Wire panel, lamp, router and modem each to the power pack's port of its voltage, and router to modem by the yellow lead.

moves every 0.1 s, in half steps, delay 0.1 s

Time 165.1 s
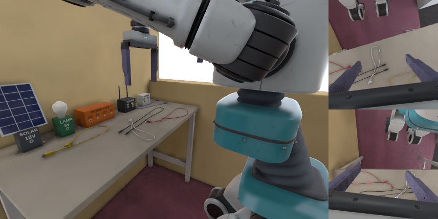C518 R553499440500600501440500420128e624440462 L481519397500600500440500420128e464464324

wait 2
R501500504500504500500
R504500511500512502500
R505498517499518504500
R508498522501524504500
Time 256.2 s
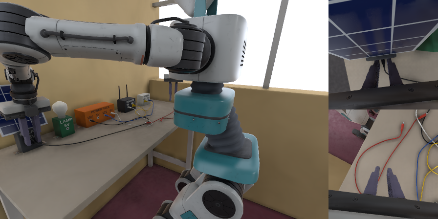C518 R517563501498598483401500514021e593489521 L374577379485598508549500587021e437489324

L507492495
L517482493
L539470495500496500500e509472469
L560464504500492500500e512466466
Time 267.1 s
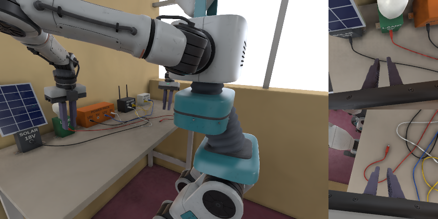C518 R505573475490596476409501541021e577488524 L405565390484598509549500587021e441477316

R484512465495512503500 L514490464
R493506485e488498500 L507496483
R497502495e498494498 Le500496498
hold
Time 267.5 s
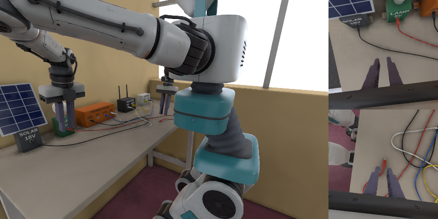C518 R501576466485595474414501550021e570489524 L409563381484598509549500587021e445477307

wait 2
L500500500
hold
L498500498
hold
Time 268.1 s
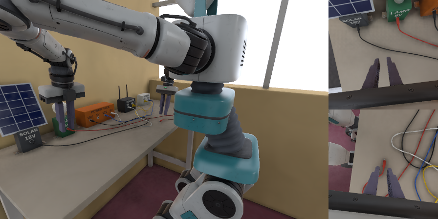C518 R501576466485595473413500550021e570489524 L409563381485598508549500587021e445477307

hold
hold
R495506493
R490516486500502502500
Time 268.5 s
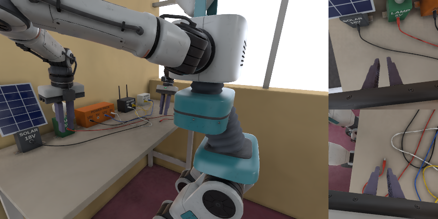C518 R501576466485595473413500550021e570489524 L409563380485598508549500587021e445477307

R487528482
R487534480
R492530486
R497524495
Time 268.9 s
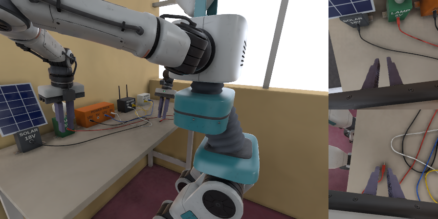C518 R498582462484595473414500551021e564491524 L409563380485598508549500587021e445477307

R500512500
R502504500
hold
R500500500500500500479
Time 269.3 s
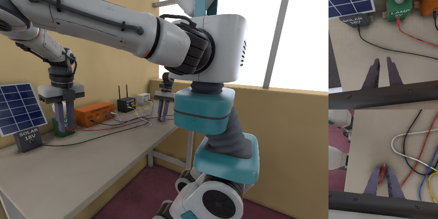C518 R498585462484595473414500551021e562492524 L409563380485598508549500587021e445477307

hold
hold
hold
hold
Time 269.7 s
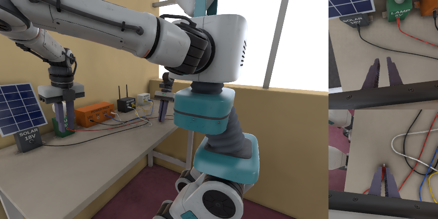C518 R498585462484595473414500551009e562492524 L409563380485598508549500587021e445477307

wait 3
R498488500500502500500
R492474499500506500500
R477456494500514500500
R457444489500524500500e468470495
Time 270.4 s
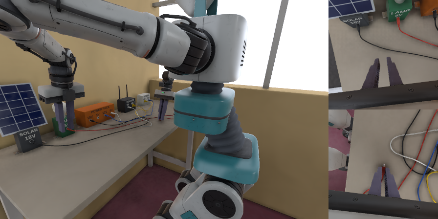C518 R497582462483595474415500553009e563491524 L409563380485598508549500587021e445477307

R430458482500542498500
R403480475500560500500 L500500500
R389494471500568500500
R387496470500570502500
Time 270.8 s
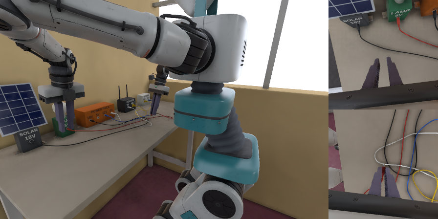C518 R483574458477595480435500576009e549487521 L409563380485598508549500587021e445477307

R387498470500570502500
R387500470502570502500e393502437
R389500471502568502500e397500425
R389498471502568502500
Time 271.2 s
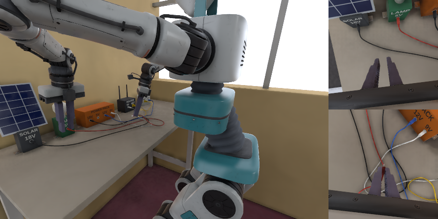C518 R458573451471595494482500598009e525487509 L409563380485598508549500587021e445477307

R391500473500568502500
R395502474500564502500
R406506480502550502500
R419510486502534502500
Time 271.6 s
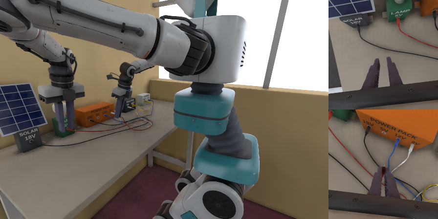C518 R435573444472596509531500595009e506490489 L409563380485598508549500587021e445477307

R442512494500520502500
R464508500500510502500
R483504503502504502500
R496502501
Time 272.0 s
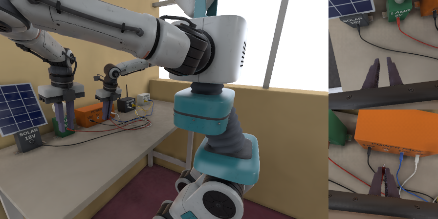C518 R422575442474595514548500588009e498494475 L409563380485598508549500587021e445477307

hold
hold
R488504508
R477506514
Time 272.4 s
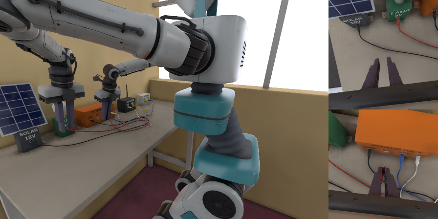C518 R421575442473595515548500587009e498494475 L409563380485598508549500587021e445477307

R470506519
R468504521
R473502516
R482502509500500502500
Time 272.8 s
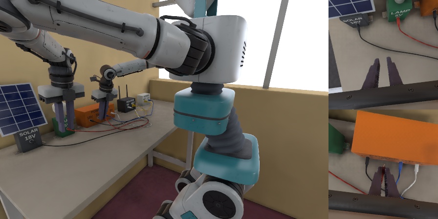C518 R415577446473595515548500587009e497497472 L409563380485598508549500587021e445477307

R486500508
R486498508502500502500
R484498509503500505500
R484500509
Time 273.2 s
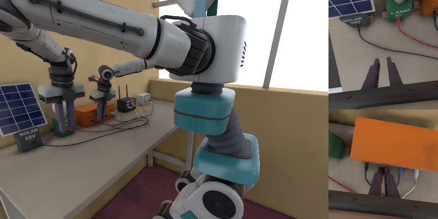C518 R412577447473595515548500587009e496498469 L409563380485598508549500587021e445477307

R486500508501500504500
hold
hold
R495500503500500502500
R500500500498500500512
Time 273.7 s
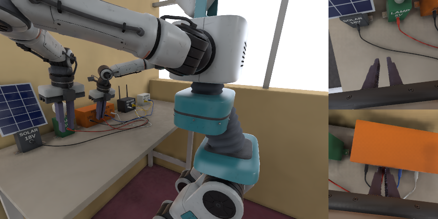C518 R411577448472595515548500587009e496498469 L409563380485598508549500587021e445477307

R502500500
R502500500500500500500
hold
hold
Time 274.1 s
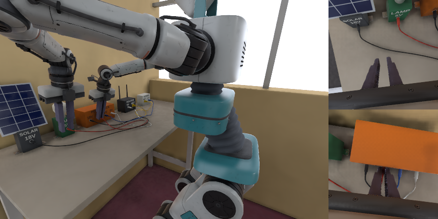C518 R411577448473595515548500588010e496498469 L409563380485598508549500587021e445477307

hold
hold
R505494497
R514486492
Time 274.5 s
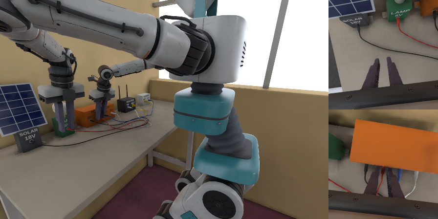C518 R412577448473595515548500587021e496498469 L409563380485598508549500587021e445477307

R527472484
R541460477
R556452469
R565450465
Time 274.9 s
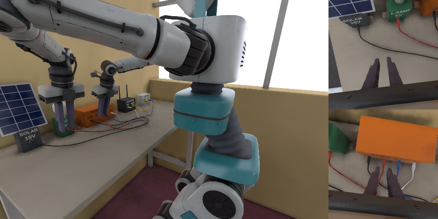C518 R419570444472595515548500588021e498493474 L409563380485598508549500587021e445477307

R561456466
R552464470
R536474480
R522484490
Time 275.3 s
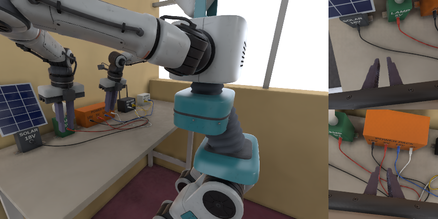C518 R431560437472595515548501588021e501485480 L409563380485598508549500587021e445477307

R511494496
hold
hold
hold
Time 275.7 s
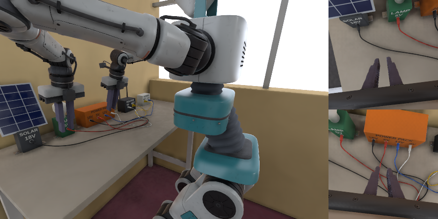C518 R433559436473595515548500587021e501484481 L409563380485598508549500587021e445477307

hold
hold
hold
hold
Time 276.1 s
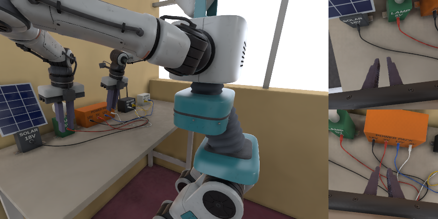C518 R433559436473595515548500588021e501484481 L409563380485598508549500587021e445477307

hold
hold
hold
hold
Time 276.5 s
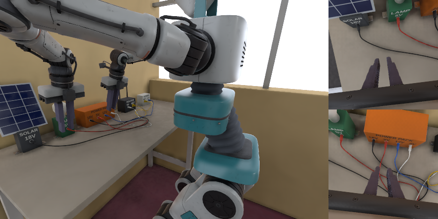C518 R433559436473595515548500588021e501484481 L409563380485598508549500587021e445477307

done
